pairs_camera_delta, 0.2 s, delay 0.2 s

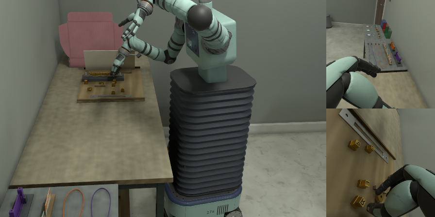R -269 -196 2086, -30 77 56, -44 40 -80, 10, tips 13 24 104, 13 55 105, 5 37 62. L -161 -308 1462, -79 56 25, -23 -65 72, 81, tips 13 10 103, 18 -89 104, 3 -89 105. Base. Camera 860, 2 -89 -46

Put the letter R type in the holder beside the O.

R: position x=-7 y=+27 z=+16 rotation rx=+0.0 ry=-0.7 rz=-0.6 grip=-3 thumb thumb_x=+0 thumb_y=+3 thumb_z=+0 index index_x=+0 index_y=-3 index_z=+0 middle middle_x=+0 middle_y=+0 middle_z=+0 | L: position x=+0 y=+0 z=+0 | base forward=+0 left=+0 turn_left=+0.0
